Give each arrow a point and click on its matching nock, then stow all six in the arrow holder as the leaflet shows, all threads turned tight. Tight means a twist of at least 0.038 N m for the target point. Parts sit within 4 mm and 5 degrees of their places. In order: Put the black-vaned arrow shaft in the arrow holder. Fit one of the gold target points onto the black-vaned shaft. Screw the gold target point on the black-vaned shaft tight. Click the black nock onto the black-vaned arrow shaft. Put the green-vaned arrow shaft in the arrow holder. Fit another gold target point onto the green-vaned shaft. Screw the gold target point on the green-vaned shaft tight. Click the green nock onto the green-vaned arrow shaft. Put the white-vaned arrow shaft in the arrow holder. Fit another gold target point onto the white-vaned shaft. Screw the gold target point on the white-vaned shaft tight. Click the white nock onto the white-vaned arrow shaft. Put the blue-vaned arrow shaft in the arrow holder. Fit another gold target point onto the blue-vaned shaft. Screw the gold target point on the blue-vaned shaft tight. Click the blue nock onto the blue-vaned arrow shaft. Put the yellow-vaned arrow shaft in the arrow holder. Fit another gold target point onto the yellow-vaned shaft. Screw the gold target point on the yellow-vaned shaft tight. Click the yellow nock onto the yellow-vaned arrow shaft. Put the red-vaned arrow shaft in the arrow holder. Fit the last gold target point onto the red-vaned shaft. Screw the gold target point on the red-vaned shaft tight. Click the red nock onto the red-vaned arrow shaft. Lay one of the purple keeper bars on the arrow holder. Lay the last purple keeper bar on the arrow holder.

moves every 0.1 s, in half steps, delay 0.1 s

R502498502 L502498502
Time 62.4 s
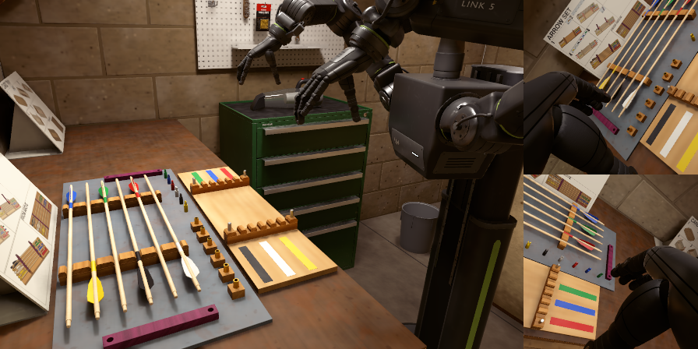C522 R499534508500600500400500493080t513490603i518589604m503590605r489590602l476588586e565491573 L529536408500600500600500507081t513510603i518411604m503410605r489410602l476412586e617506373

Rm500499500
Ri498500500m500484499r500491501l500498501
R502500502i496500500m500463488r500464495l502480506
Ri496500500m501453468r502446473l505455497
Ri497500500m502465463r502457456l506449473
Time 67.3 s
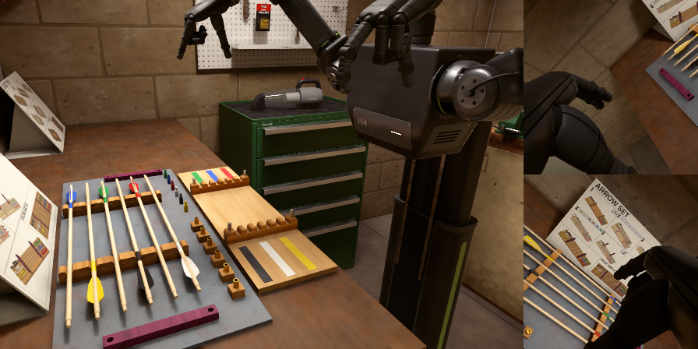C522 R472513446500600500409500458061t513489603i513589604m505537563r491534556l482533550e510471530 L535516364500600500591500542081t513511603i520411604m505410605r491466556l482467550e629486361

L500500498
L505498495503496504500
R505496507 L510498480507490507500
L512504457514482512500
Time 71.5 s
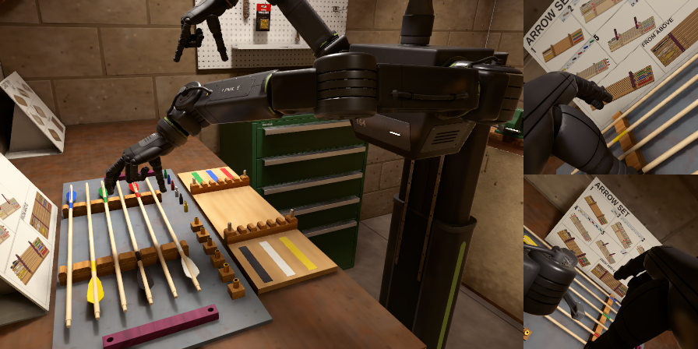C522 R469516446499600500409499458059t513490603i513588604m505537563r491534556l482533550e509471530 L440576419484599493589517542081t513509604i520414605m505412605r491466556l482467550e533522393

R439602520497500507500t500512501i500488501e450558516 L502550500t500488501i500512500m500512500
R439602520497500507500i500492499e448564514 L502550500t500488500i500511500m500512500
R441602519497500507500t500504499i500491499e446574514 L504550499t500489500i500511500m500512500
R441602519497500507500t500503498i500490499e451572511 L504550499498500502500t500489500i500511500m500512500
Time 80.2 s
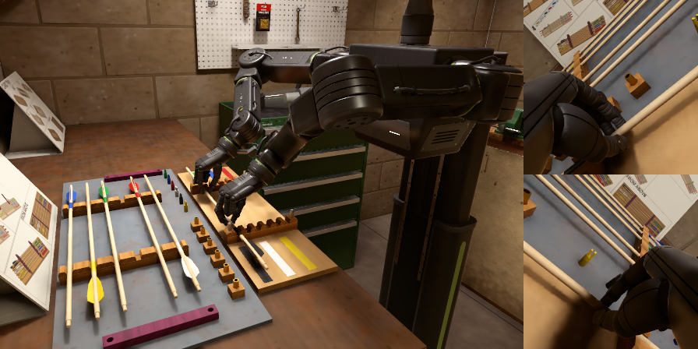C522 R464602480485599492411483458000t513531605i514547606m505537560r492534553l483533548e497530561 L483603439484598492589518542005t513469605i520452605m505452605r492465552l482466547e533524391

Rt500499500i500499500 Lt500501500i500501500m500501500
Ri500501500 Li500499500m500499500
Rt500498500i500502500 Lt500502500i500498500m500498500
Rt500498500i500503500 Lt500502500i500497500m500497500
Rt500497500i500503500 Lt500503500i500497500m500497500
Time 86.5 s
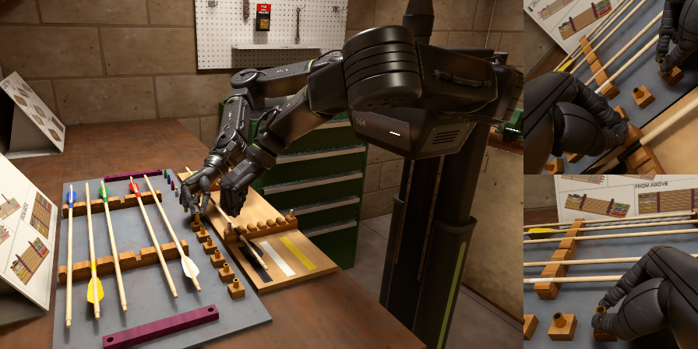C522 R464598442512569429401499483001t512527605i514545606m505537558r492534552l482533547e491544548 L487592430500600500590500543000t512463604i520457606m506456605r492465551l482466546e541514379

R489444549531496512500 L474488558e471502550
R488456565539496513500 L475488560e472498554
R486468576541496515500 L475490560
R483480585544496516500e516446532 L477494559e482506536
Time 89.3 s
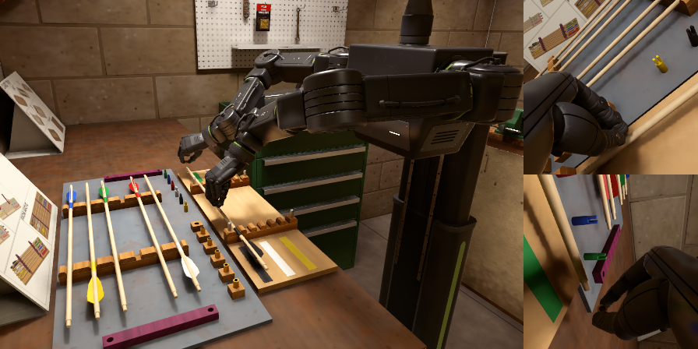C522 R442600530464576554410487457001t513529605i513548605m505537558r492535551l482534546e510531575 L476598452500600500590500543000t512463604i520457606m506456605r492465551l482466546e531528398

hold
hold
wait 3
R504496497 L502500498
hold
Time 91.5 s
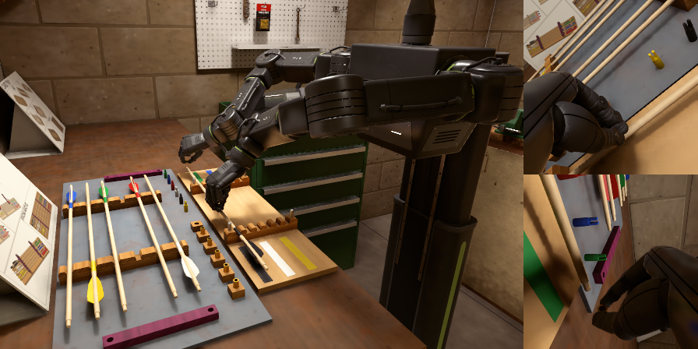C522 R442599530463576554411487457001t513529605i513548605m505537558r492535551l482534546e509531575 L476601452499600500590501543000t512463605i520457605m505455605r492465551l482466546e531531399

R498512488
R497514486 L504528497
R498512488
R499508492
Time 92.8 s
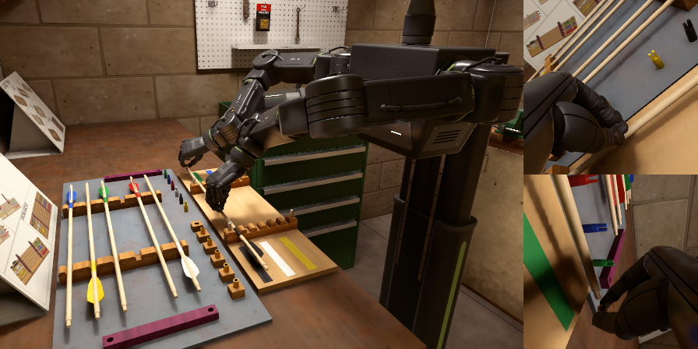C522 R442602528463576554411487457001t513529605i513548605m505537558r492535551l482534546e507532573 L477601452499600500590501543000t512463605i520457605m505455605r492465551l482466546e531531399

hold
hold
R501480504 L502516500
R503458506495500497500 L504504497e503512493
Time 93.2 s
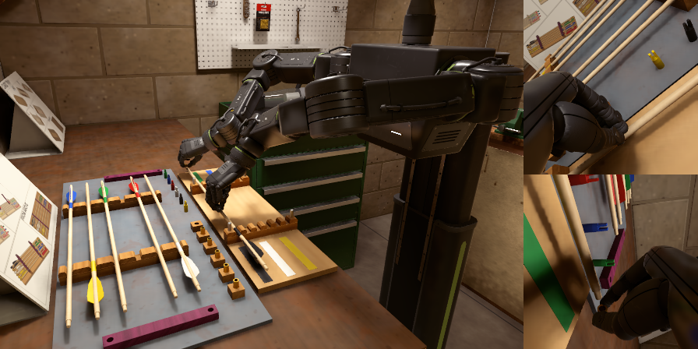C522 R442602528463576554411487457001t513529605i513548605m505537558r492535551l482534546e507532573 L477601452499600500590501543000t512463605i520457605m505455605r492465551l482466546e531531399

R506440489486500492500 L504492497
R512434465475498486500 L505478495
R519442437466498480500 L510464486t501493497e502468487
R523456418459498477500 L514454477e505446485
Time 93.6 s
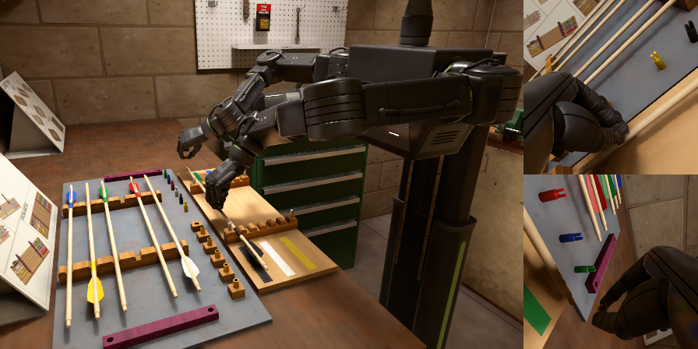C522 R442595527466581548410488458001t513529605i513548605m505537558r492535551l482534546e511530576 L476600452500600500590500543000t512462605i520457605m505456605r492465551l482466546e531531397

R525474406457498476500 L518454468t501492497i499505498e510432478
R524488400457498476500 L523462459t501490496i498506498m500505498r500500499e514432475
R525498398457498476500 L525474450t502489496i498506498m500506498e517438472
R525500396457496476500 L530488441500500498500t502488495i498506498m499506497r499500498l500500499e523456459
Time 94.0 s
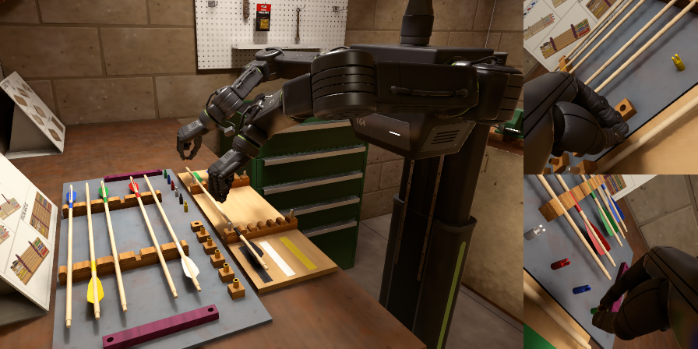C522 R446590512478594527409490459001t513529605i513548605m505537558r492535551l482534546e509528574 L479593448500600500590500543000t512462604i520458605m505457605r492465551l482466546e532521394

R525502398457496476500 L531498437t501489496m499505497e526474452
R525502398457496476500 L532506433t501493497i499505498m499504498r500499498l500499498e528490446
R525504398457498476500 L532510435t501498499i499502499m500501499e529496448
R525504398455498476500 L531512439500500498500r500500501l501500501e529500450
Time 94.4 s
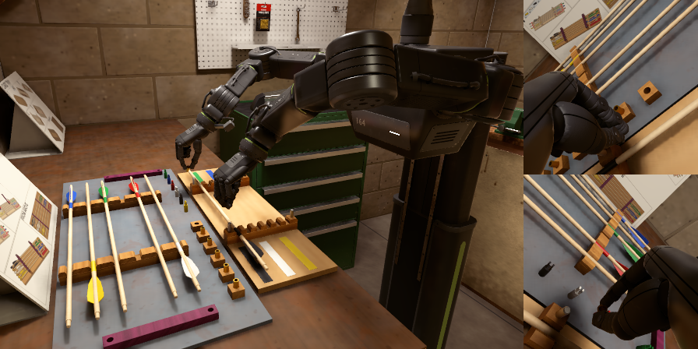C522 R450590494491600503409493459001t513529605i513548605m505537558r492535551l482534546e504527569 L483591438500600500590500543000t512462604i520458605m505457605r491465549l482466545e537515386

R525504398455498476500 L522508457t501496498e520498468
R525504398455496476500 Li500502499
R525506398457496476500e468508457 Lr500500501
R525506398457498476500 Lt501496499
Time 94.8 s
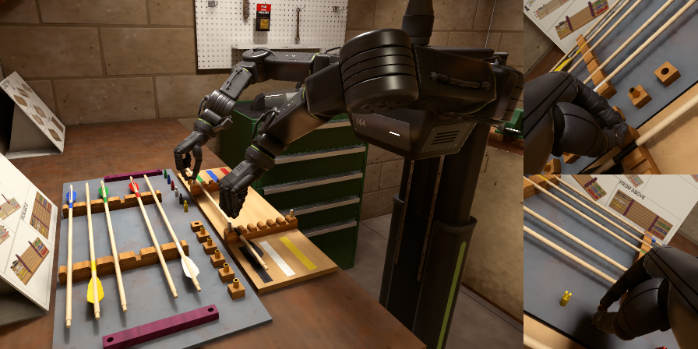C522 R455591473508597475409497459001t513529605i513548605m505537558r492535551l482534546e499528563 L487593430501600500590499543000t512463604i520458605m505457605r492465550l482466546e541515380

R525506398457498476500
R527506395455498478500
R527508395455498478500 Lt501495499i499503499m500502499
R526512399457498478500
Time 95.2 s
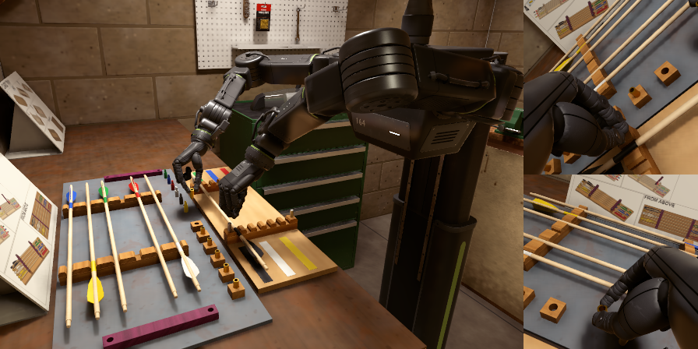C522 R459591457520587455409499459001t513529605i513548605m505537558r492535551l482534546e493531556 L487593430501600500590499543000t513463604i521458605m505457605r492465551l482466546e541515380

R520526423466498482500
R515538448477498488500
R509534474
R506522491
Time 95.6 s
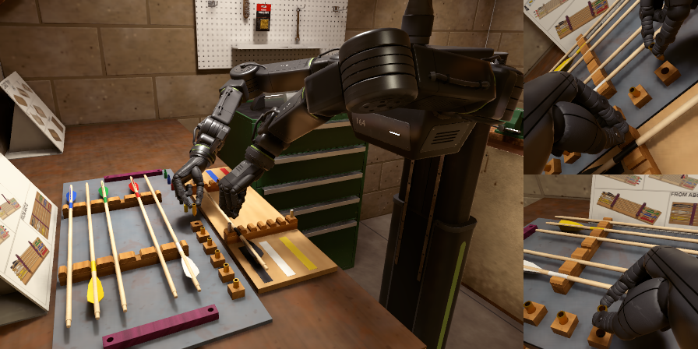C522 R462595442530573439410501457001t513529605i513548605m505537558r492535551l482534546e491539548 L487593430501600500590499543000t513462604i521458605m505457605r492465551l482466546e541515380

hold
hold
hold
hold
hold
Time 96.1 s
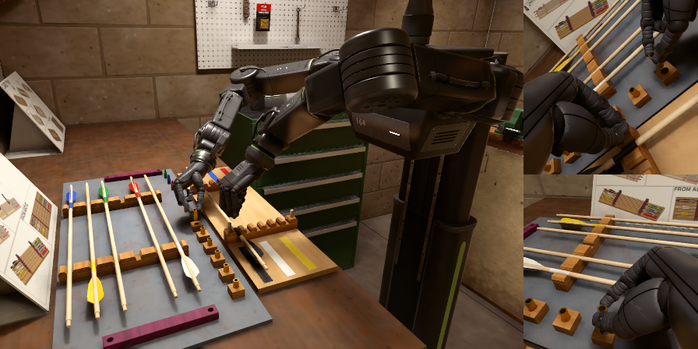C522 R463597442530572438410501457001t513529605i513548605m505537558r492535551l482534546e491542547 L487593430501600500590499543000t513462604i521458605m505457605r492465551l482466546e541515380

R504498499
R506498499
hold
Lt501496498i499502499
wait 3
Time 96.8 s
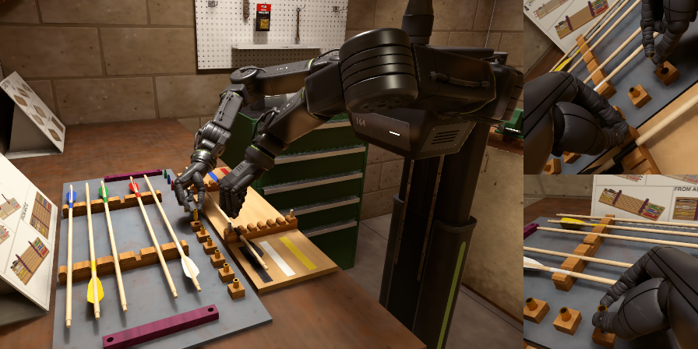C522 R463597442530572438410501457001t513529605i513548605m505537558r492535551l482534546e491542547 L487593430501600500590499543000t513462604i521457605m505457605r492465551l482466546e541515380

R504508501496500501500
R505518503492500501500
R505526503
R504528501
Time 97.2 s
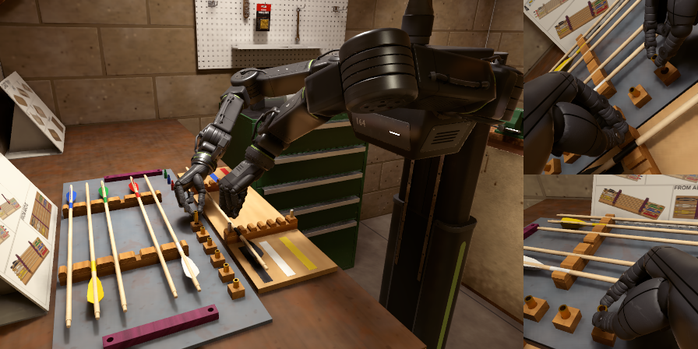C522 R463599442530571436410499457001t513529605i513548605m505537558r492535551l482534546e491543548 L487593430501600500590499543000t513463604i521457605m505457605r492465551l482466546e541515380

R504526499
R504520499
R504512499
hold
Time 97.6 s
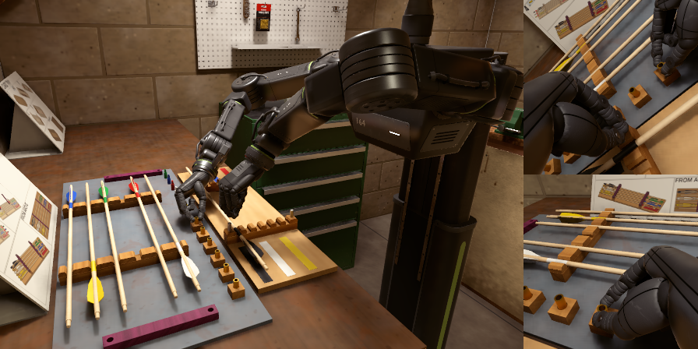C522 R463603442530570435410499457001t513529605i513548605m505537558r492535551l482534546e492547548 L487593430501600500590499543000t513463604i521457605m505457605r492465551l482466546e541515380

hold
hold
R502496500
R502492500
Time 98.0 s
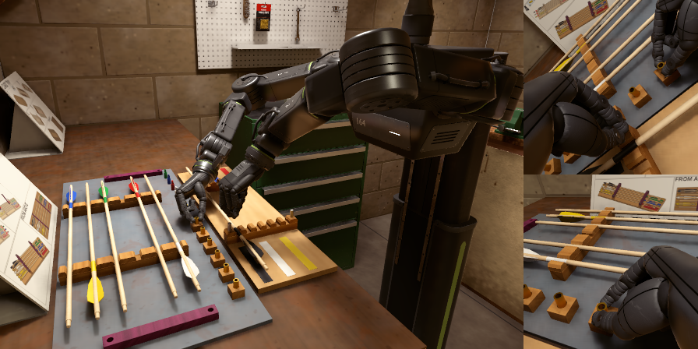C522 R463603442530570435410499457000t514529605i513548605m505537558r492535551l482534546e492548548 L487593430501600500590499543000t513463604i521457605m505457605r492465551l482466546e541515380

R502484500
R504476499e494476501 L502496502
R503460504504500501500e493464503 L497486515
R500446512509500504500e494452509 L488476531
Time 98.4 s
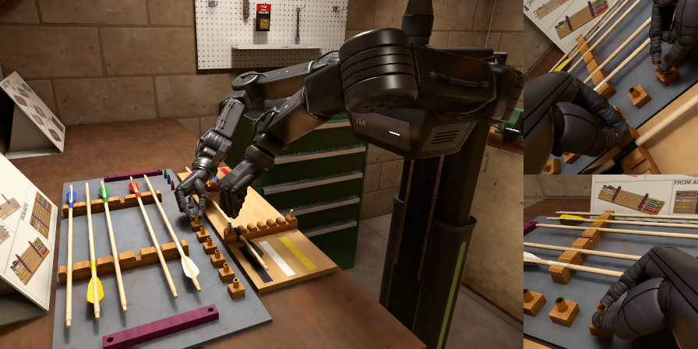C522 R463601442530570435410499457001t513529605i513548605m505537558r492535551l482534546e492546548 L487593430501600500590499543000t513463604i521457605m505457605r492465551l482466546e541515380

R495438529518502511500e497440519 L480474546
R493440548528502517500t499506498 L476478555
R491452569535504522500 L473488564500500502500
R487466582539504525500 L470496569
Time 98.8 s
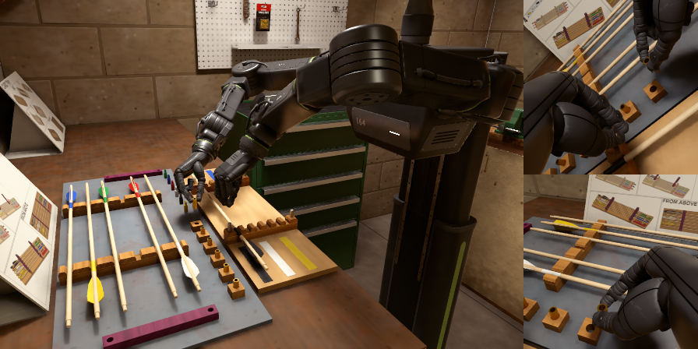C522 R462593446525577441409498458000t513529605i513548605m505537558r492535551l482534546e492537551 L484590436501600500590499543000t513463604i521457605m505457605r492465551l482466546e538513385

R485480590540506527500 L471506564
R483490595540506527500 L476514557
R482494597538506527500 L482526546
R482496597538504527500e530482541 L486534535e485550529
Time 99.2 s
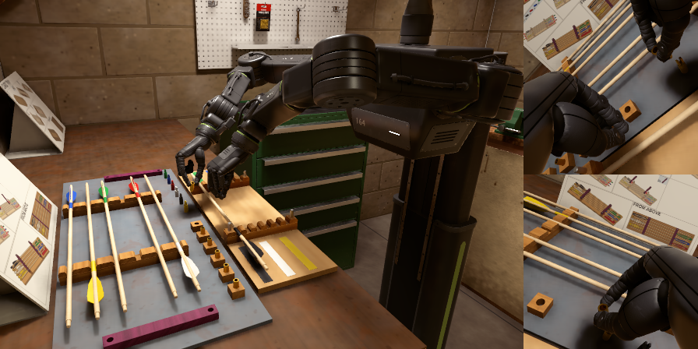C522 R458589464509592461408492461000t512530604i513548605m505537558r492535551l482534546e496531559 L478591448501600500590499543000t513463604i521457605m505457605r492465551l482466546e533517395

R482498597540504527500 L492538522e490564514
R481498595540504527500 L496536511e496566501
R481498595541504525500t502505499i501495499 L500526502e501548494
R482498597541506523500 Lt500496499i499503499
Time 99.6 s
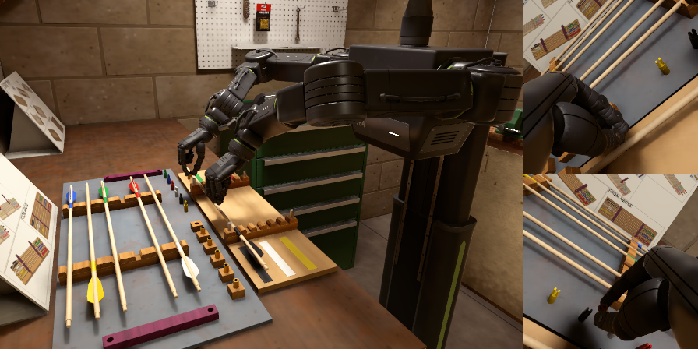C522 R454589481493598482409487461000t512530604i513548606m505537558r492535551l482534546e501529566 L476597452501600500590499543000t513463604i521457605m505457605r492465551l482466546e531525398

R482498597543506522500 L504504499500500502500
R482500597543504520500
R482500597544504518500
R479500595544504518500
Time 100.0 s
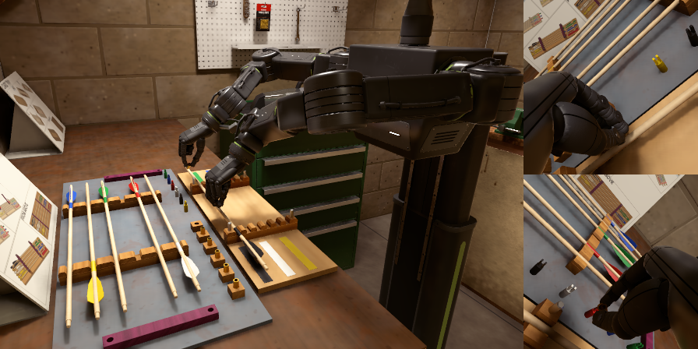C522 R450589498481598506410485460000t513530604i514548606m505537558r492535551l482534546e506529572 L476598452500600500590500543000t512463604i521458605m505457605r492465551l482466546e531529398

R479500595546506516500
R480500597546506516500
R480506599546506516500
R480514599546504518500
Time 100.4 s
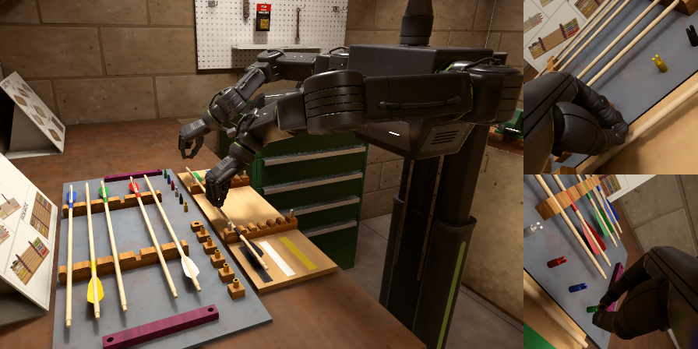C522 R446589515473591530410487459000t513530605i514548606m505537558r492535551l482534546e511529576 L476598452500600500590500543000t512463604i521458605m505457605r492465551l482466546e531529398

R482528589542504517500 L502498500
R485542570536504516500
R489550539525502512500e481508485
R494550511e471504477
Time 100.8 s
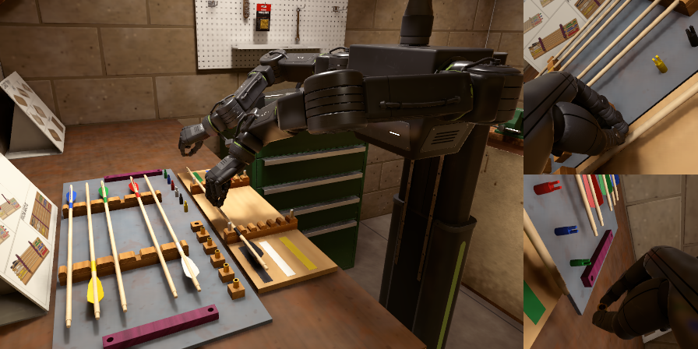C522 R442594530466579551410488458000t513530605i514548606m505537558r492535551l482534546e514531578 L476598452500600500590500543000t512463604i521458605m505457605r492465551l482466546e531529398

R499534496
R501518496
hold
hold
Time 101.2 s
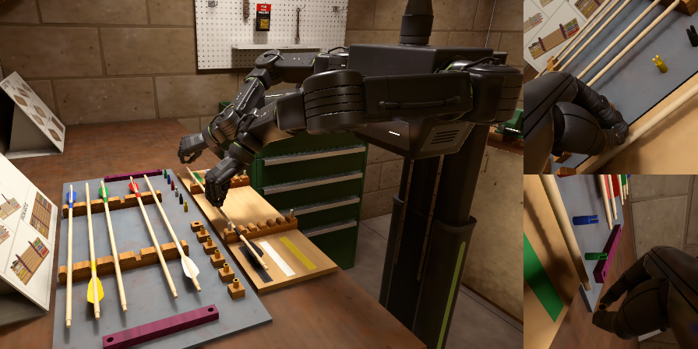C522 R442600530464576554410488457000t513530605i514548606m505537558r492535551l482534546e510531575 L476598452500600500590500543000t512463604i521458605m505457605r492465551l482466546e531528398

hold
hold
hold
R504496497
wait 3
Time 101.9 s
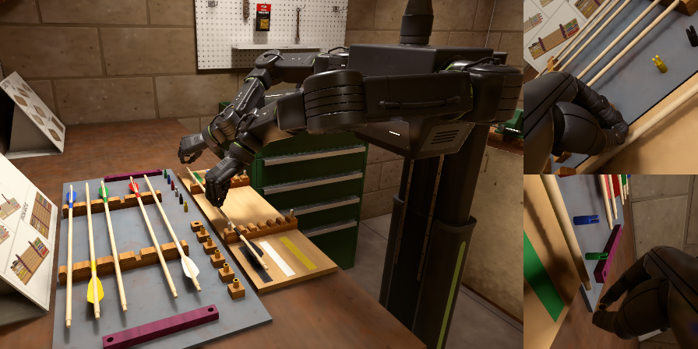C522 R442600530464577554410488457000t513530605i514548606m505537558r492535551l482534546e510531575 L476598452500600500590500543000t512463604i521458605m505457605r492465551l482466546e531528398

L504500499
L504510499
L504520499
L504522499
L504520499
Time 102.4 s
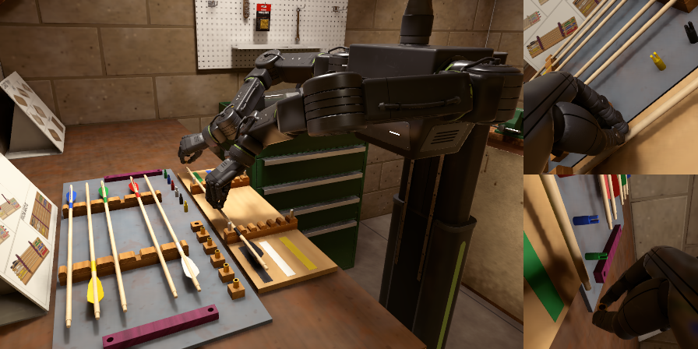C522 R442600530464577554410488457000t513530605i514548606m505537558r492535551l482534546e510531575 L476600452500600500590500543000t512463604i521458605m505457605r492465551l482466546e531529398

L504520501t501493498i498504499m500503499
L504524499t501492498m500504499
hold
L502526498
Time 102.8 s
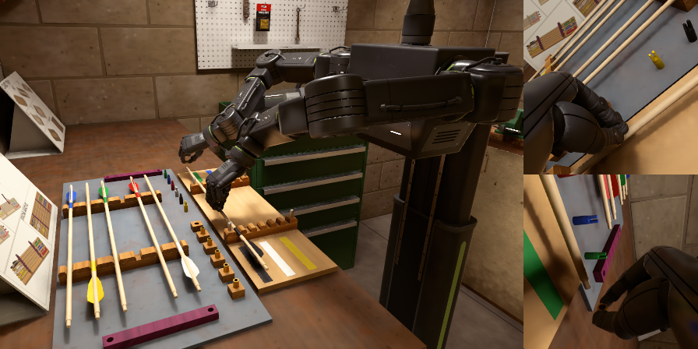C522 R442599530464576554410488457000t513530605i514548606m505537558r492535551l482534546e510531575 L477600452499600500590501543000t512462604i520457606m505455605r492465551l482466546e531530398

L502528498
hold
hold
R497506493
R498510488
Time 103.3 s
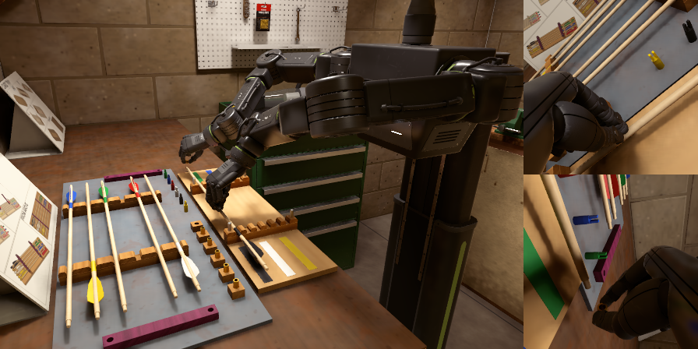C522 R442599530464576554410488457000t513530605i514548606m505537558r492535551l482534546e510531575 L477600453499600500590501543000t512461604i520457606m505455606r492465551l482466546e531531399

R497514486
R498512488
hold
hold
